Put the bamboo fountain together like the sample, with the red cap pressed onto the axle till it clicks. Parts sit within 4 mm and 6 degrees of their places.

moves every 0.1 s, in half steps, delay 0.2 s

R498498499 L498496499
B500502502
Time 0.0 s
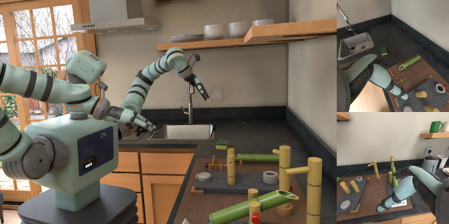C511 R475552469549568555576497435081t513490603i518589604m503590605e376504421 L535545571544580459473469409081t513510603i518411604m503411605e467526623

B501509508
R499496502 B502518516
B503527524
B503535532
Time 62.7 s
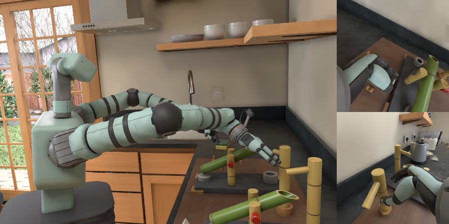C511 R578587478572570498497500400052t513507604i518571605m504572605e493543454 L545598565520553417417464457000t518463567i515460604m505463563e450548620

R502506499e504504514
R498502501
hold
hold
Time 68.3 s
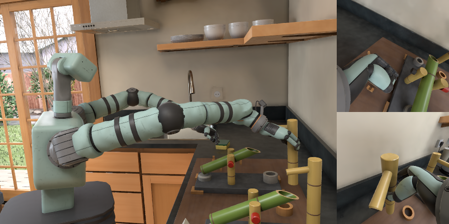C511 R598581493564571529542499409026t513519604i517558605m503558605e495545463 L544598565520553417417464457000t518463567i515460604m505463563e450548620

R497492544500462500500
R491492544500464500500
R485492543500464500500
R481492544500464500500
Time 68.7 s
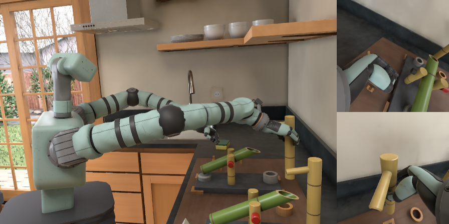C511 R599580504552572546567499426027t512519604i517558605m503558605e495547462 L544598565520553417417464457000t518463567i515460604m505463563e450548620

R477492547500464500500
R475494548501464502500
R474496548501466502500
R473500545498470501500
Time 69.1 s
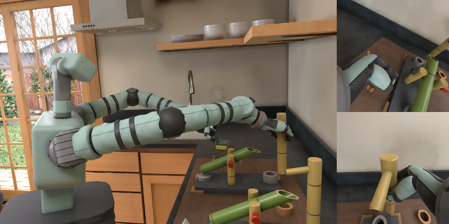C511 R595579514539572557583499444027t512519604i517558605m503558605e496548460 L544598565520553417417464457000t518463567i515460604m505463563e450548620

R478508533500480500500
R486514516500490500500
R491512504
R494506502
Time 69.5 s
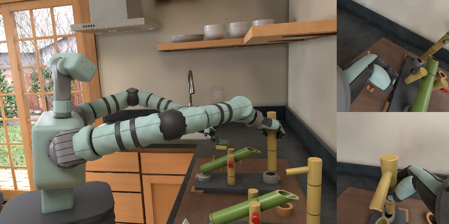C511 R590580523526573563593500463027t512519604i517558605m503558605e496550460 L544598565520553417417464457000t518463567i515460604m505463563e450548620

R496500499
R496498499
hold
hold
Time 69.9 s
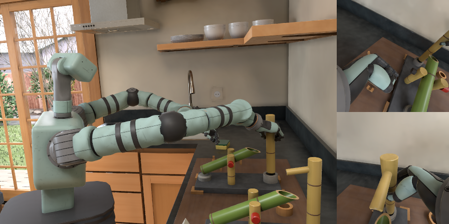C511 R590583524525573564593500464027t512519604i517558605m503558605e496551460 L544598565520553417417464457000t518463567i515460604m505463563e450548620

R496498501502502501500
R496502501502504501500
R494504502
R494504502
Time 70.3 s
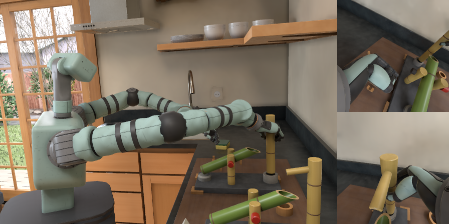C511 R590583524525573564593501463027t512519604i517558605m503558605e496551460 L544598565520553417417464457000t518463567i515460604m505463563e450548620

R496504499
R496504499
R496504499
R496504499
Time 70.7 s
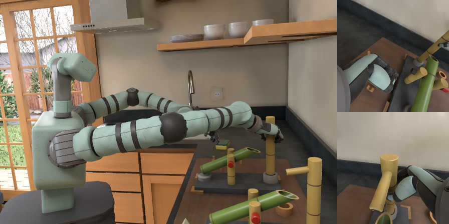C511 R590585524525573564593501462027t512519604i517558605m503558605e496552460 L544598565520553417417464457000t518463567i515460604m505463563e450548620

hold
hold
hold
R494508502
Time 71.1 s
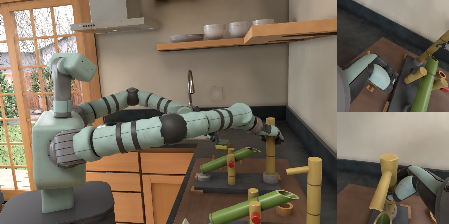C511 R590586524525573564593501462027t512519604i517558605m503558605e496552460 L544598565520553417417464457000t518463567i515460604m505463563e450548620

R494518502
R496518499
R496516499500502500500
R496512499
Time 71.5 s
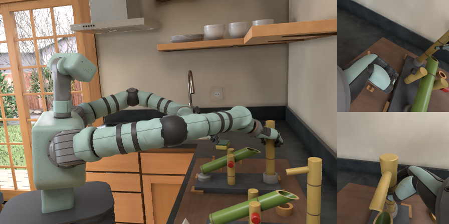C511 R590589524525573564593501462027t512519604i517558605m503558605e496553460 L544598565520553417417464457000t518463567i515460604m505463563e450548620

R496508499t501508498i500495499m500497499
Rt500503500i500498500m500499500
Rt500499500i500501500m500501500
Rt500499500i500501500
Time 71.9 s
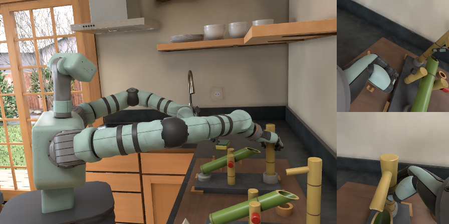C511 R590592524526573564592501462028t512518605i518558605m503559605e497555460 L544598565520553417417464457000t518463567i515460604m505463563e450548620

Rt500498500i500502500m500502500
Rt500498500i500503500m500503500
Rt500495500i500506500m500506500
Rt500495500i500507500m500506500
Rt501496500m500505500
hold
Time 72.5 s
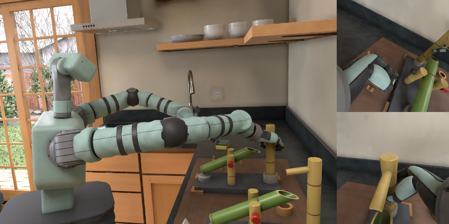C511 R590592524526573564592501462036t512514605i518563605m503564605e497555460 L544598565520553417417464457000t518463567i515460604m505463563e450548620

hold
hold
R493496498t500498500i500502500m500502500 L494496502
R487490483 L490490517
R480484464m500501500 L483482536
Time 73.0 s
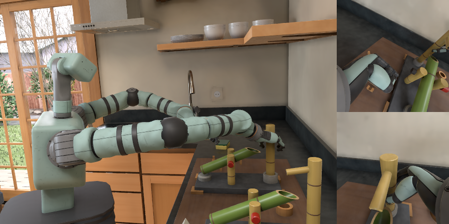C511 R590592524526573564592501462043t513512605i518567605m503567605e497555460 L544598565520553417417464457000t518463567i515460604m505463563e449548620

R474478447 L476476552
R470474440 L475472561
R472476443 L476474558
R477480452 L480478549
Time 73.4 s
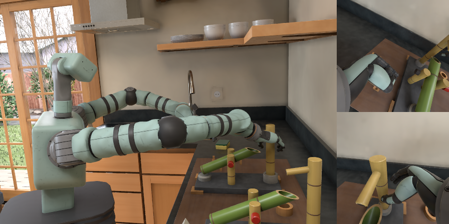C511 R586589515526573564592501461046t513510605i518568605m503569605e494551447 L541594574520553417417464457000t518463567i515460604m505463563e444547628

R483484465 L486484535
R488488476 L490488523
R494492485 L493492514
R494496493 L496494507
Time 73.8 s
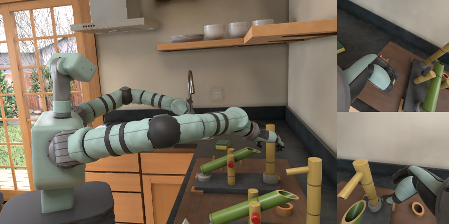C511 R582586506526572564592501462046t513510605i518569605m503569605e491549440 L538591582520553417417464457000t518463567i515460604m505463563e440547632

R495496497
L496496499
hold
hold
